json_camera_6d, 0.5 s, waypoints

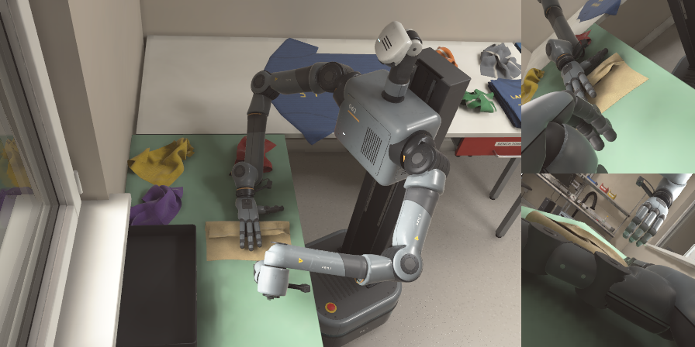R -32 217 1737, -2 94 35, 11 35 -93, 96, tips 124 2 32, 34 145 93, 6 153 102, -22 144 97. L 24 327 1483, -8 70 71, 8 72 -69, 41, tips 17 -18 123, 26 -75 125, 6 -75 124, -15 -75 121. Base. Camera 2133, 8 -69 -72
{"right": {"position": [-0.032, 0.217, 1.737], "rotation": [0.993, -0.018, 0.116, 0.114, 0.351, -0.929], "gripper": 0.096, "thumb": [0.124, 0.002, 0.032], "index": [0.034, 0.145, 0.093], "middle": [0.006, 0.153, 0.102], "ring": [-0.022, 0.144, 0.097]}, "left": {"position": [0.024, 0.327, 1.483], "rotation": [0.993, -0.005, 0.117, 0.085, 0.719, -0.690], "gripper": 0.041, "thumb": [0.017, -0.018, 0.123], "index": [0.026, -0.075, 0.125], "middle": [0.006, -0.075, 0.124], "ring": [-0.015, -0.075, 0.121]}, "base": [0.000, 0.000, 0.000]}

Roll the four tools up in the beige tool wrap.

{"right": {"position": [-0.031, 0.221, 1.735], "rotation": [0.993, -0.016, 0.116, 0.114, 0.353, -0.929], "gripper": 0.096, "thumb": [0.124, 0.001, 0.031], "index": [0.033, 0.145, 0.094], "middle": [0.006, 0.152, 0.102], "ring": [-0.022, 0.145, 0.096]}, "left": {"position": [0.023, 0.327, 1.483], "rotation": [0.993, -0.005, 0.117, 0.085, 0.719, -0.690], "gripper": 0.041, "thumb": [0.017, -0.018, 0.123], "index": [0.026, -0.075, 0.125], "middle": [0.006, -0.075, 0.124], "ring": [-0.015, -0.076, 0.121]}, "base": [0.000, 0.000, 0.000]}
